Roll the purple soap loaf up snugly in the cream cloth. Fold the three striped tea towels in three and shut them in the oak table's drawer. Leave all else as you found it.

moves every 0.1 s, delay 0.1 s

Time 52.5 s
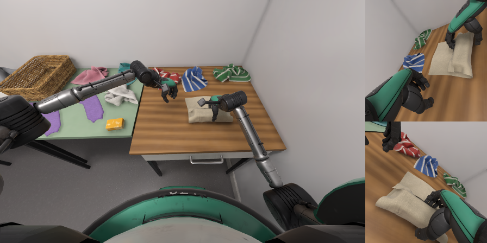C555 R540623348500600500497500600070t515504624i521589625m504589625r487589621l472592608e575600250 L484612361500600500434500425026t515474624i521432625m504432625r487432622l473430609e407555285 E500552

R500509500
R500509500
R500508500
R500508500
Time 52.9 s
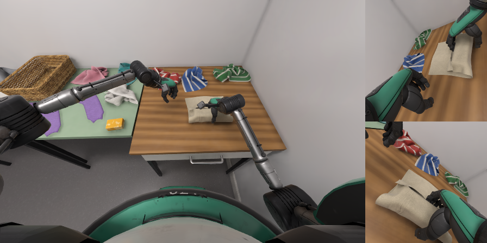C555 R540627348500600500497500600070t515504624i521589625m504589625r487589621l472592608e575600249 L484612361500600500434500425026t515474624i521432625m504432625r487432622l473430609e407555285 E500552

R500508500
R500509500
R500507500
R500505500
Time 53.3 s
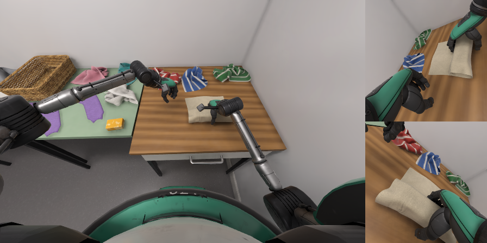C555 R540631348500600500497500600070t515504624i521589625m504589625r487589621l472592608e575600248 L484612361500600500434500425026t515474624i521432625m504432625r487432622l473430609e407555285 E500552

hold
hold
Rl501499500
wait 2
R499498501l500498501
R499496503l499500500
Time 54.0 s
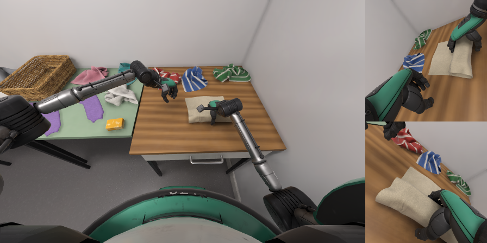C555 R540632348500600500497500600070t515504624i521589625m504589625r487589621l473591608e575600248 L484612361500600500434500425026t515474624i521432625m504432625r487432622l473430609e407555285 E500552

R498491504
R498486504
R498479502
R498476500
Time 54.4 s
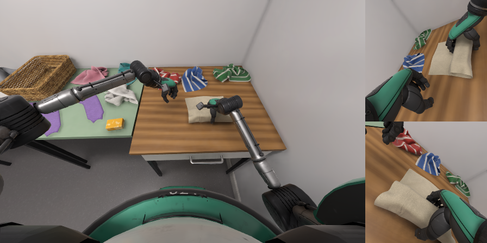C555 R539628349500600500497500600070t515504624i521589625m504589625r487589621l473588609e574600250 L484612361500600500434500425026t515474624i521432625m504432625r487432622l473430609e407555285 E500552

R498478495
R497482491
R497489484
R496494479
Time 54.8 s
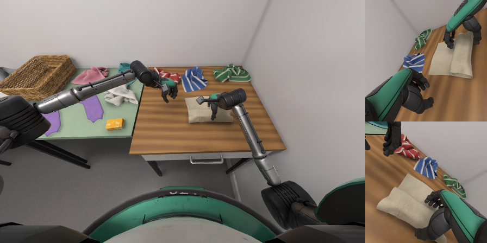C555 R538620348500600500497500600070t515504624i521589625m504589625r487589621l473588610e574600251 L484612361500600500434500425026t515474624i521432625m504432625r487432622l473430609e407555285 E500552

R497499478
R498502482
R499505489
R499507495
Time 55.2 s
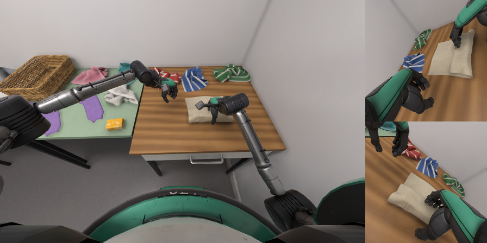C555 R537619340500600500497500600070t515504624i521589625m504589625r487589621l473588610e575601245 L484612361500600500434500425026t515474624i521432625m504432625r487432622l473430609e407555285 E500552

R500506499
R500504500
R500502500
hold
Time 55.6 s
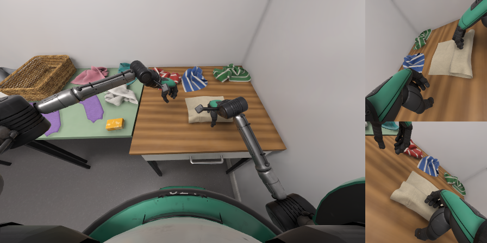C555 R537621338500600500497500600070t515504624i521589625m504589625r487589621l473588610e576601243 L484612361500600500434500425026t515474624i521432625m504432625r487432622l473430609e407555285 E500552

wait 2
R500501500
R500501501
R500502502m500501501
R500502503
R500501503
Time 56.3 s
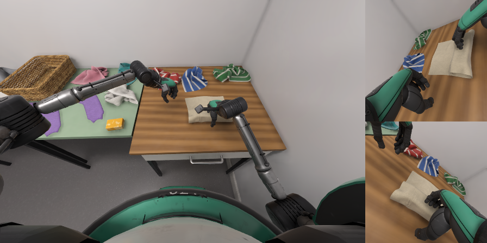C555 R537621339500600500497500600070t515504624i521589625m504589625r487589621l473588610e575601243 L484612361500600500434500425026t515474624i521432625m504432625r487432622l473430609e407555285 E500552

R500502504
R500502505
R501502505m500502501
R501502504m500503501
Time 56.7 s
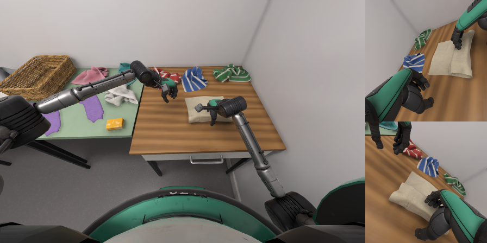C555 R537621340500600501497499600069t515504624i521589625m504588625r487589621l473588610e575601245 L484612361500600500434500425026t515474624i521432625m504432625r487432622l473430609e407555285 E500552

R501502504
R500502505
R500502504m500505500
R500502503
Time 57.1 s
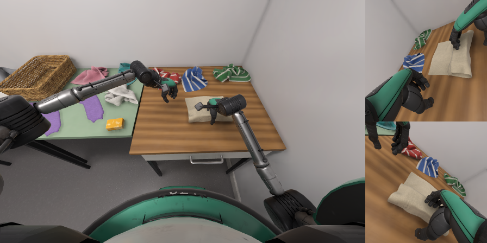C555 R537621342500600501497499600069t515504624i521589625m504587625r487589621l473588610e575601246 L484612361500600500434500425026t515474624i521432625m504432625r487432622l473430609e407555285 E500552

hold
Rm500503501
hold
hold
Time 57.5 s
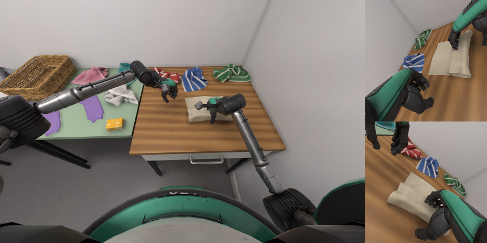C555 R537621343500600501497499600071t515504624i521589625m504591625r487589621l473588610e575601247 L484612361500600500434500425026t515474624i521432625m504432625r487432622l473430609e407555285 E500552

hold
Rm501501501
hold
hold
Rm500500501
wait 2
R500502501498500500500m500499500
R500501502497500500500
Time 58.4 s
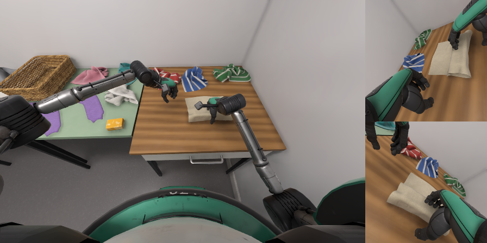C555 R537621343500600501497499600071t515504624i521589625m504591626r487589621l473588610e575601247 L484612361500600500434500425026t515474624i521432625m504432625r487432622l473430609e407555285 E500552

R500501504496500500500
R500500506495500500500
R500500506494500500500
R500500506494500500500
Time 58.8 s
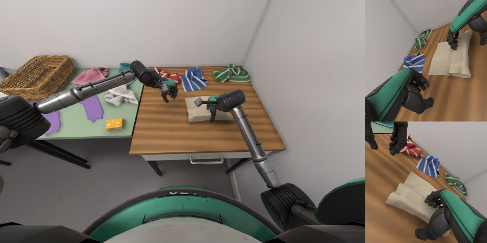C555 R537621344500600496497504600069t515504624i521589625m504588625r487589621l473588610e574600250 L484612361500600500434500425026t515474624i521432625m504432625r487432622l473430609e407555285 E500552

R500500507495500500500
R501500507495500500500m499503500
R501500507494500500500
R500501507494500500500m499505500
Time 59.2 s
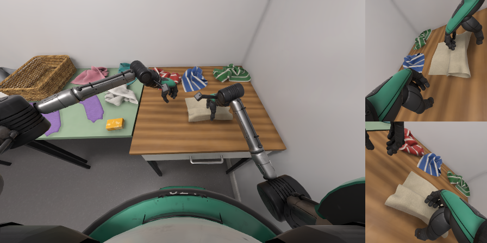C555 R537620347501599489497511599069t515504624i521589625m504587625r487589621l473588610e572599255 L484612361500600500434500425026t515474624i521432625m504432625r487432622l473430609e407555285 E500552

R500501507494500500500e499494515
R500502507494500500500m500506501e503493515
R501502506495500500500i500501501e505493513
R501503505496500500500e506494510
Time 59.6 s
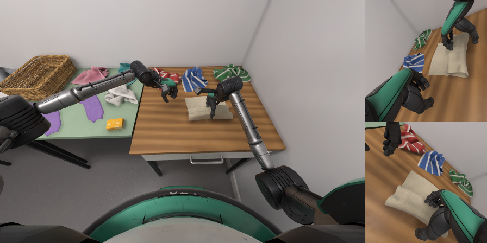C555 R537619349501598482497518598069t515504624i521588625m503589625r487589621l473588610e571596261 L484612361500600501434500425026t515474624i521432625m504432625r487432622l473430609e407555286 E500552

R500504502497500500500e504496506
Ri499501500m501505501
hold
R501504500
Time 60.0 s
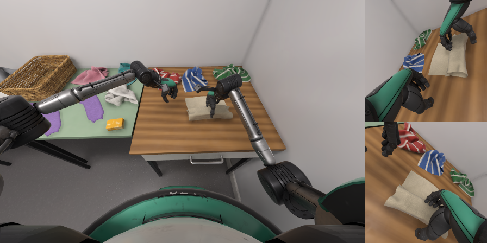C555 R537619350501598481497519598070t515504624i521590626m504588625r487589621l473588610e573595264 L484612361500600501434500425026t515474624i521432625m504432625r487432622l473430609e407555286 E500552

Rm500506501
Ri500500499
R500504501498500500500
R500505502497500500500i501500499
R500505503496500500500m500507502
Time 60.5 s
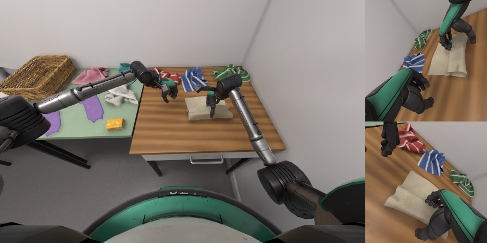C555 R537619351501598480497520598070t515504624i520590625m504588625r487589621l473588609e573595264 L484612361500600500434500425026t515474624i521432625m504432625r487432622l473430609e408555286 E500552

R501505504496500500500
R501506506496500500500i500500501
R501507506495500500500
R501508505494500500500m500508501
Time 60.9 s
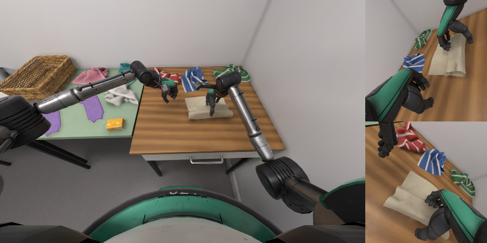C555 R537619353501597478497522597070t515504624i521590625m504588625r487589621l473588609e572594267 L484612361500600501434500425026t515474624i521432625m504432625r487432622l473430609e408555286 E500552

R501509504493500501500i500499500m499508501
R500509504493500501500
R500507505494500500500m499500501e501493512
R500503505494500500500m500496500e504490513
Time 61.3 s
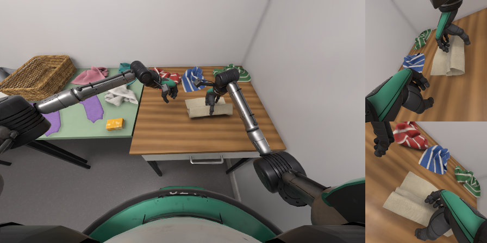C555 R536621354501596471497529596075t515504624i521590625m504597626r487590621l473588609e570592270 L484612361500600500434500425026t515474624i521432625m504432625r487432622l473430609e407555285 E500552

R501503504494500500500m500493499e504490513
R500502505495500500500i500498500
R500503505496500500500
R500502505497500500500
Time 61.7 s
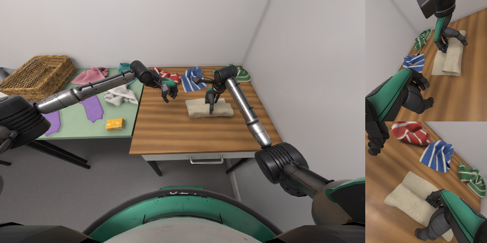C555 R537623356502593464497536593071t515504624i521589625m504590625r487590621l473588609e571588275 L484612361500600500434500425026t515474624i521432625m504432625r487432622l473430609e407555285 E500552

R500503505498501500500i499500500
R500503505i500501500
R500503504500500500500e503496504
R500503503e505496503
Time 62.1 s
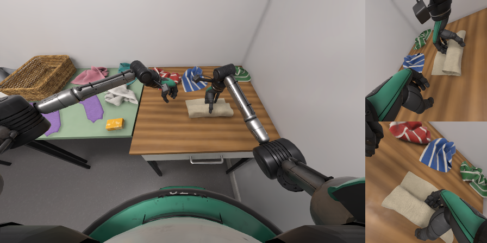C555 R537624358501592461497539592070t515504624i521589625m504590625r487590621l473589609e569586278 L484612361500600500434500425026t515474624i521432625m504432625r487432622l473430609e407555285 E500552

R501502502
hold
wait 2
R500499502501500500500
R500497503503500500500
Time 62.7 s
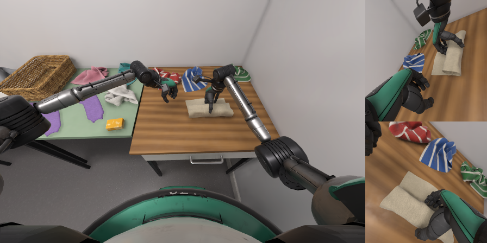C555 R537625359501592461497539592071t515504624i521589625m504590625r487590621l473589609e571585279 L484612361500600500434500425026t515474624i521432625m504432625r487432622l473430609e407555285 E500552

R500494504505500500500
R500491502508500500500
R500485498511500500500
R500482494513500500500
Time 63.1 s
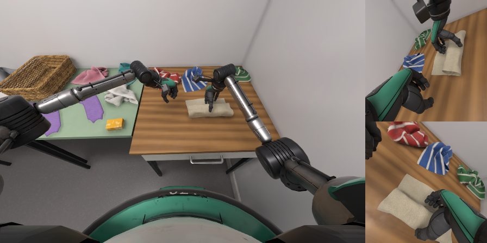C555 R537623360501595468497532595071t515504624i521589625m504590625r487590621l473589609e572586278 L484612361500600500434500425026t515474624i521432625m504432625r487432622l473430609e407555285 E500552

R500484489514500501500
R500491485515500501500
R500497481516500500500
R500501480515500500500
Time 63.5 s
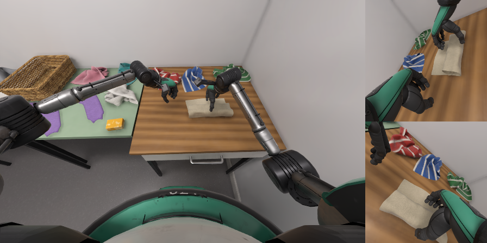C555 R537617357500599487497513599071t515504624i521589625m504590625r487590621l473589609e577591269 L484612361500600500434500425026t515474624i521432625m504432625r487432622l473430609e407555285 E500552

R500502482512500500500
R500501487509500501500
R499500493
hold
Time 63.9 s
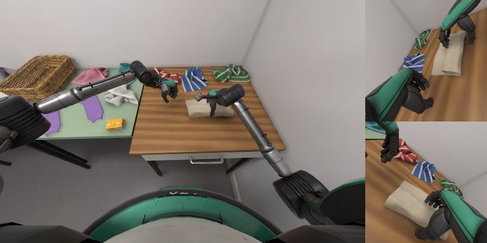C555 R537617351500600506497494600071t515504624i521589625m504590625r487590621l473589609e583595256 L484612361500600500434500425026t515474624i521432625m504432625r487432622l473430609e407555285 E500552

R500501500
hold
hold
R500501498
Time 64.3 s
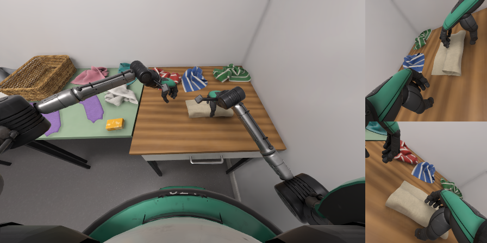C555 R537617351499600507497493600071t515504624i521589625m504590625r487590621l473589609e583595255 L484612361500600500434500425026t515474624i521432625m504432625r487432622l473430609e407555285 E500552

R500502496
R500505494499499500500
R501506493
R501507494499499500500
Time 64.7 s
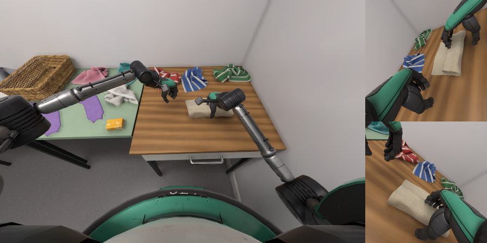C555 R537619349499600506496494600071t515504624i521589625m504590625r487590621l473589609e584596254 L484612361500600500434500425026t515474624i521432625m504432625r487432622l473430609e407555285 E500552

R500506495
R500505498
R500504500
R500503502499500500500
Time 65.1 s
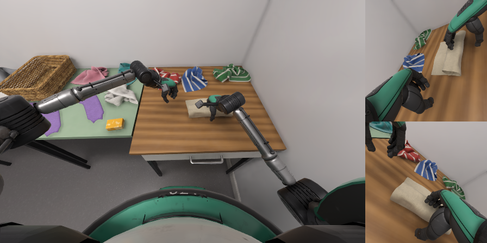C555 R537621347499600505495495600071t515504624i521589625m504590625r487590621l473589609e584596252 L484612361500600500434500425026t515474624i521432625m504432625r487432622l473430609e407555285 E500552

R500501503497499499500
R500500504496499499500
R500500505497500500500m501500501
R500501504497501500500
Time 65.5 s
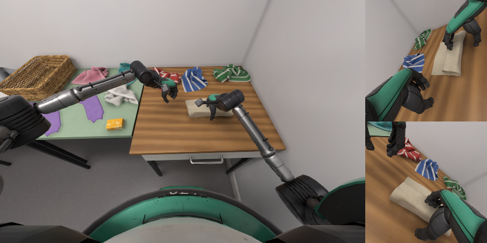C555 R537621349500600502495498600070t515504624i521589625m504589625r487590621l473589609e584596254 L484612361500600500434500425026t515474624i521432625m504432625r487432622l473430609e407555285 E500552

R500501503m501501501
Rm500502501
hold
Rm500503501
hold
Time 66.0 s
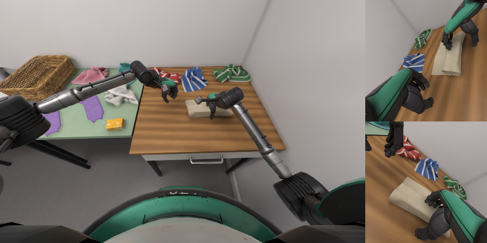C555 R537621350500600501495499600070t515504624i521589625m504588625r487590621l473589609e583595256 L484612361500600500434500425026t515474624i521432625m504432625r487432622l473430609e407555285 E500552

hold
R500501502498500501500m500503501
R500501503497500501500
R501501506496500500500l500503499
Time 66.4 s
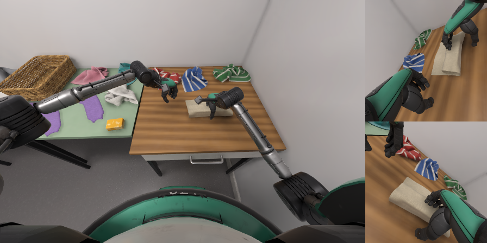C555 R537621350500600501495499600070t515504624i521589625m504589625r487590621l473589609e583595256 L484612361500600500434500425026t515474624i521432625m504432625r487432622l473430609e407555285 E500552

R501500507495499499500m499502500
R500500507495499500500
R500500508495500500500
R500500508495501500500m500503500
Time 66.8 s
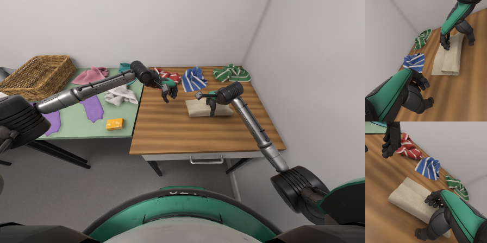C555 R537620352500600495495505600070t515504624i521589625m504589625r487590621l473591609e581594261 L484612361500600500434500425026t515474624i521432625m504432625r487432622l473430609e407555285 E500552

R500500508495500500500
R500501508495500500500
R500502508495500500500
R500502508494500500500
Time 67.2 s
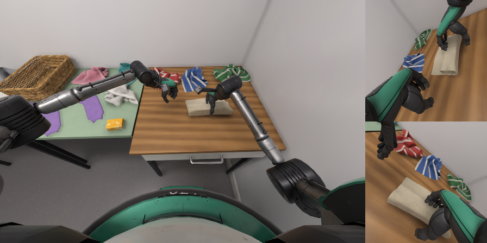C555 R537620355501599489495511599070t515504624i521589625m504590625r487590621l473591609e579592266 L484612361500600500434500425026t515474624i521432625m504432625r487432622l473430609e407555285 E500552

R501503508494500500500
R501504508494500500500
R500505508494500500500
R501506507494500500500m500505502
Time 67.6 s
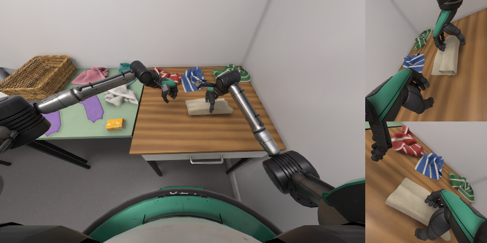C555 R537620359501598483495517598069t515504624i521589625m504587624r487590621l473591609e576590271 L484612361500600501434500425026t515474624i521432625m504432625r487432622l473430609e408555286 E500552

R501507507494500500500m500506502
R501508507494500500500
R501510506493500499500m500506502
R501510505492500499500
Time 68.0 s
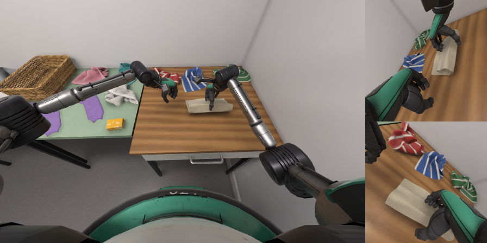C555 R537620362501597477495523597072t515504624i521589625m504592625r487590621l473591609e574587275 L484612361500600501434500425026t515474624i521432625m504432625r487432622l473430609e408555286 E500552

R500508505493500500500i500498500m500500501
R500504506495500500500m500498500
R500503506496501500500i500498500m500496499
R500503506497500500500m500496499
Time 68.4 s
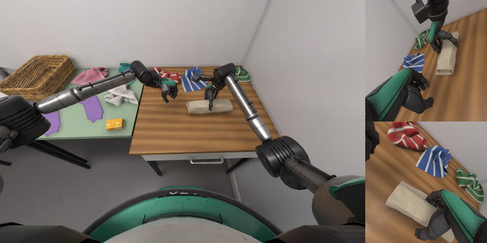C555 R537623363502595468495532595073t515504624i521590625m504594627r487590621l473591609e571585279 L484612361500600500434500425026t515474624i521432625m504432625r487432622l473430609e407555285 E500552

R500503506498500500500
R500503505i500501500
R500501504e503495504
R500500502
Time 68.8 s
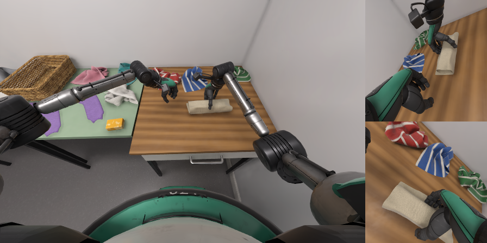C555 R537624366502594465495535594070t515504624i521589625m504590626r487590621l473591609e569582282 L484612361500600500434500425026t515474624i521432625m504432625r487432622l473430609e407555285 E500552

hold
hold
hold
R500500501501500500500
R500499503503500500500
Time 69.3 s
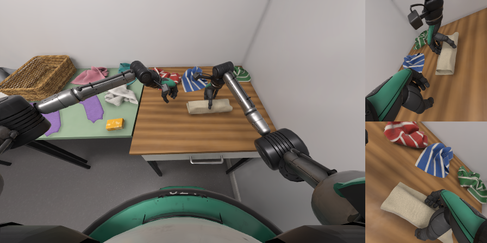C555 R537625366502594465495535594071t515504624i521590625m504590626r487590621l473591609e570581283 L484612361500600500434500425026t515474624i521432625m504432625r487432622l473430609e407555285 E500552

R500499505505500500500
R500497506507500501500
R500491502510500501500
R501484497512500500500
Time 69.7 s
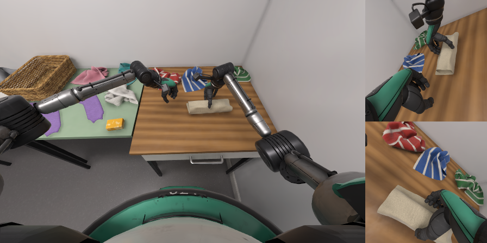C555 R537624369501596473495527596071t515504624i521590625m504590626r487590621l473591609e571582282 L484612361500600500434500425026t515474624i521432625m504432625r487432622l473430609e407555285 E500552

R501481493513500500500
R500482491513500501500
R500490485513500501500
R500497480514500500500
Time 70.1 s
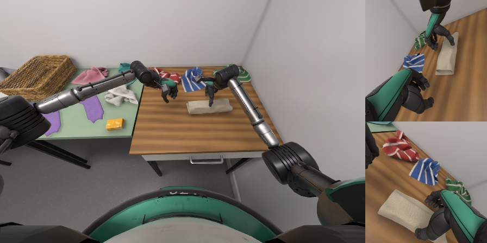C555 R537617367500600491495509600071t515504624i521590625m504590626r487590621l473591609e576587275 L484612361500600500434500425026t515474624i521432625m504432625r487432622l473430609e407555285 E500552

R500501480512500500500
R500500485508500501500
R500500492504500501500
hold
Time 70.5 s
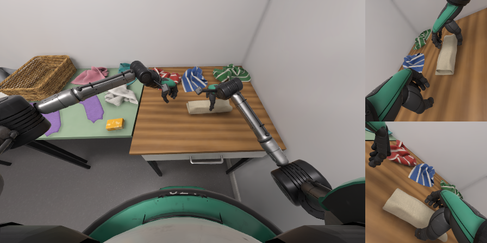C555 R537617360500600507495493600071t515504624i521590625m504590626r487590621l473591609e582592264 L484612361500600500434500425026t515474624i521432625m504432625r487432622l473430609e407555285 E500552

hold
hold
R500501498
R501502495500499500500
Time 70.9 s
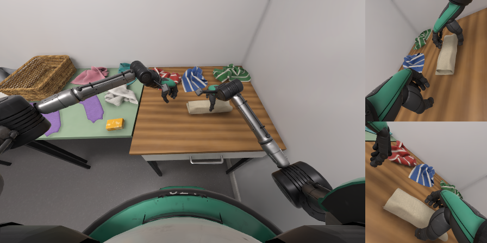C555 R537617360499600507495493600071t515504624i521590625m504590626r487590621l473591609e582593263 L484612361500600500434500425026t515474624i521432625m504432625r487432622l473430609e407555285 E500552

R502504491499497500500
R503505489499497500500
R503506489499497500500
R502506490499498500500
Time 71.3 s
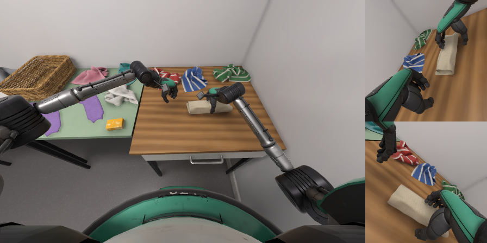C555 R538619356499600506492494599071t515504624i521590625m504590626r487590621l473591609e584593260 L484612361500600500434500425026t515474624i521432625m504432625r487432622l473430609e407555285 E500552

R501506494
R500505498
R500504501
R500503502499499500500
